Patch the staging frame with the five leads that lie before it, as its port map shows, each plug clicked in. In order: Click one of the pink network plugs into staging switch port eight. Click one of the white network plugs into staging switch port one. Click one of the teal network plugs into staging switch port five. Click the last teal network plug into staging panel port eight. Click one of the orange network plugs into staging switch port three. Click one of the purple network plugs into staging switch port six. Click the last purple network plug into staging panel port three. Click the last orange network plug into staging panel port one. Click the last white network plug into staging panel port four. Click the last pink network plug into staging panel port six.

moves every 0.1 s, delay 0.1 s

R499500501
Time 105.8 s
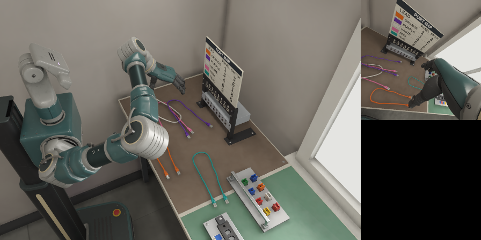C546 R489681463500600500597500525096t515488623i521606624m504606625r487607622l472604602e480645376

Rm500498500
Ri498500500m500481499r500489501l500498501
Ri496500500m500456485r500458494l502476507
Ri495500500m502446462r502437467l506446496
Rm502461457r503452448l507440467
Ri498500500m502484471l505464455
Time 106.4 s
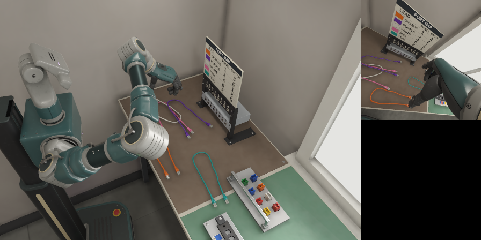C546 R489681463500600500597500525073t515488623i516604624m506547590r489542589l477547596e480646376

Rl501491466
Rm500499494l500501485
Rm500500495r500500498l500501496
R498498501r500500496l500501498
R498495501r500500498e500496500
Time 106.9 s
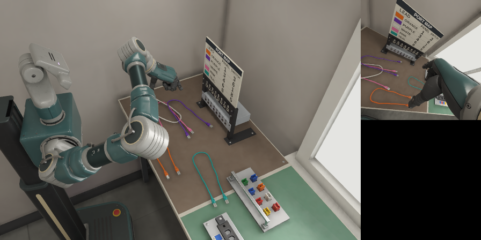C546 R489681463500600500597500525072t515488623i515606624m506543575r490540569l479539561e480646376

R498490501r500500498e500491500
R498485501e501486500
R498481501e501482500
R499477501r500500499e500479500
R499474501e499478500
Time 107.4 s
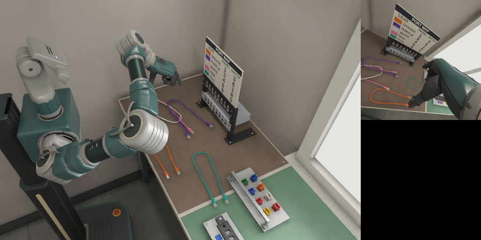C546 R489674463500600500597500525072t515488623i515606624m506543574r490540567l478539560e480640377

R499476500e500479500
R498477500e500479500
R498480501e501480500
R498479501e501479500
R498477501e500478500
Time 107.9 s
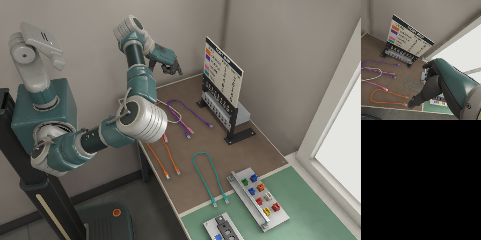C546 R489662462500600500597500525072t515488623i515606624m506543574r490540566l478539560e479628376

R499477501e500479500
R499479501e500480500
R499481501e501481500
R498479501e501480500
R498479501e501479500
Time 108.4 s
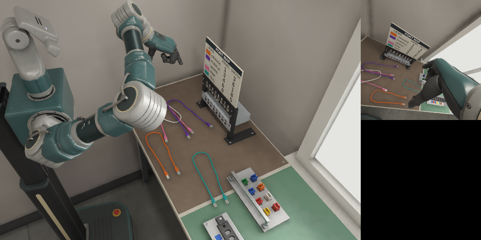C546 R489651463500600500597500525072t515488623i515606624m506543574r490540566l478539560e479617377

R498478501e500478500
R498477501e500479500
R498478501e500480500
R498480501e501481500
R499480501e501480500
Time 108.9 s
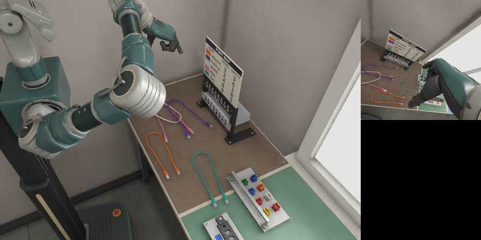C546 R489639463500600500597500525072t515488623i515606624m506543574r490540566l478539560e479606377

R499479501e501479500
R499478501e500478500
R498478501e500479500
R498479501e501480500
R498478501e501479500
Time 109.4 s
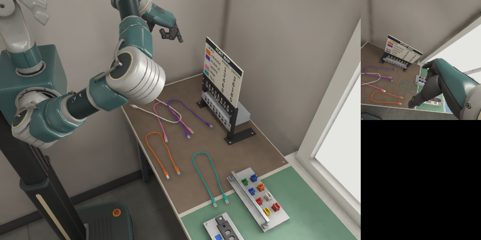C546 R489628463500600500597500525072t515488623i515606624m506543574r490540566l478539560e479595377

R498477501e501478500
R498479501e501478499
R498483501e502480499
R499488501e502485499
R499492501
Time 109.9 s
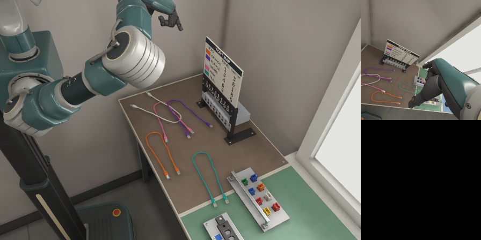C546 R489618463500600500597500525072t515488623i515606624m506543574r490540566l478539560e480582376

hold
hold
hold
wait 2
R497500502
R496502503501500501500
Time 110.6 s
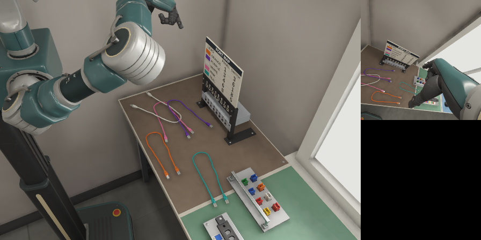C546 R489617463500600500597500525072t515488623i515606624m506543574r490540566l478539560e480581377

R494504506503500503500
R492506508505499505500
R489508511506499507500
R486509513507500509500
R483510515508500511500e511517504
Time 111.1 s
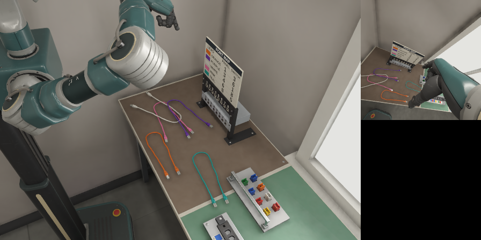C546 R484620467490599508596508526072t515488623i515606624m506543574r490540566l478539560e482585377

R481510516509500512500e512521503
R479511517511500514500e512523503
R476510518512501517500e512525503
R474508518513501519500e512528503
R471507519513502522500e512531503
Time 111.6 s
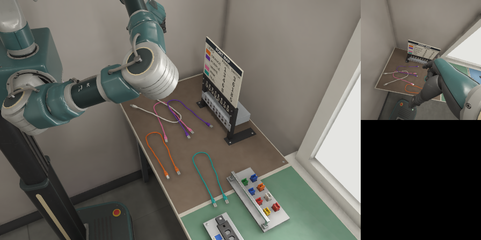C546 R474625475467591525592526528072t515488623i515606624m506543574r490540566l478539560e487594379

R470504518513503524500e511532503
R469500517514504526500e511537503
R468496516514504529500e510540503
R469492514513505532500e508542504
R471488511513505534500e506545502
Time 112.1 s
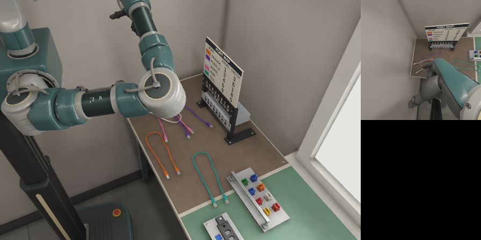C546 R458624484434558547574558533072t515488623i515606624m506543574r490540566l478539560e492611381

R474484508512506536500e504548502
R478479505511506539500e501549502
R484475502510506542500e498552501
R490473498509506544500e495554499
R498471493508505545500e491555498
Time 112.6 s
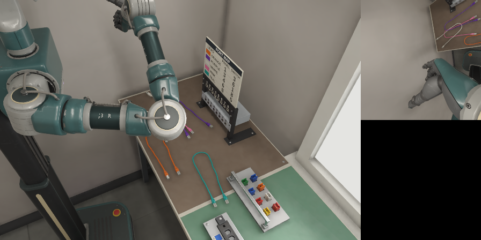C546 R447611487421495561526587541072t515488623i515606624m506543574r490540566l478539560e494635382

R506470489507504547500e487555498
R514471485507504549500e482556498
R521474481506503550500e479555495
R529478477506501551500e474555496
R537483473506499551500e470554496
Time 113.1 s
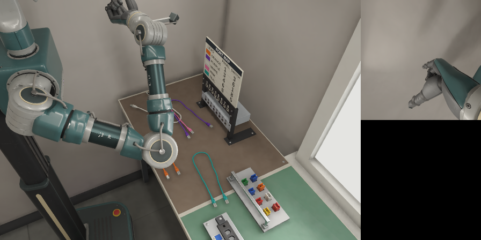C546 R455594479460432562456573551072t515488623i515606624m506543574r490540566l478539560e487662380

R543490469507497552500e465553495
R547498465508496552500e461550493
R549506461508495552500e457548493
R550514458509494551500e453545493
R549523456512493550500e449541494
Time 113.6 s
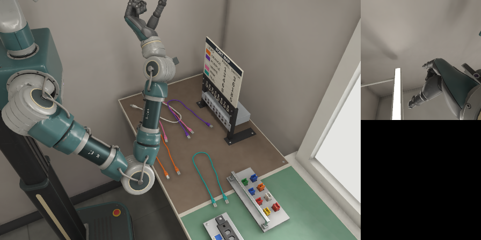C546 R482592460530421553414502551072t515488623i515606624m506543574r490540566l478539560e469688376

R546531454514492549500e446537494
R541539453515490547500e444533495
R536544452517489545500e442528496
R530549452519490543500e440524497
R524553452521490542500e439519498
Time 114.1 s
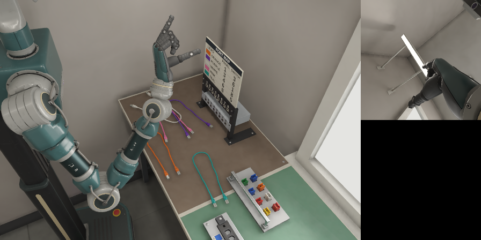C546 R506612435577457547440424527072t515488623i515606624m506543574r490540566l478539560e442706372

R518555451523491540500e438514498
R512556450524493537500e439509498
R507558449525495535500e439504498
R503560447525498534500e440500497
R499562445524502533500
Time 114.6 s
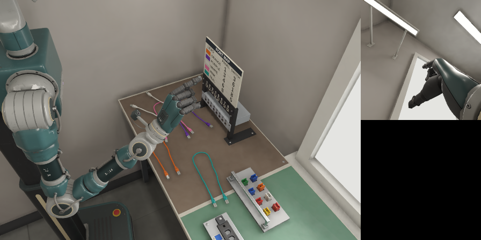C546 R515642409587495549503401485072t515488623i515606624m506543574r490540566l478539560e410712369

R496566441523506533500
R492569438522510534500
R486572435520514534500
R479572435517517534500e455483492
R473570438515519533500e460481490
